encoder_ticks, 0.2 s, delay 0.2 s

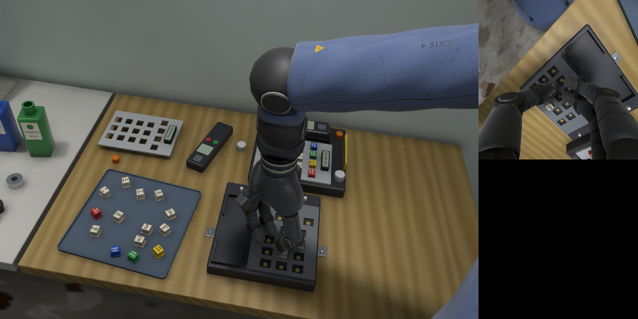R joints 121 32 -123 126 -67 16 129, 588 -158 80, -8 -7 -99, 64 76 -10, 17, tips 0 -21 176, 15 20 179, -15 19 178. Torso joints 577. Base. Camera 63 -184 806, 69 13 -71, 25 -97 6
3425,2411,651,3485,1283,2235,3515,17,0,-21,176,15,20,179,-15,19,178,577,0,0,2048

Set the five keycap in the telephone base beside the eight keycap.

3403,2312,702,3466,1315,2233,3601,17,0,-21,176,15,20,178,-15,18,178,577,0,0,2048
